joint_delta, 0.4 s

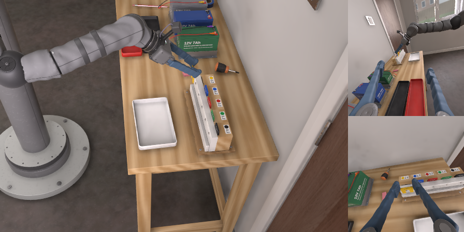R joints 60 27 -57 78 -158 61 11, 795 -122 149, 75 26 -61, 33 -94 0, 36. L joints -8 55 -3 128 112 -34 116, 472 180 217, 56 -81 -15, -78 -47 -42, 124. Camera 862 -1003 914, -9 65 -75, 98 20 6

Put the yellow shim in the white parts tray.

R470618481643546595483464 L500500499500499500501500
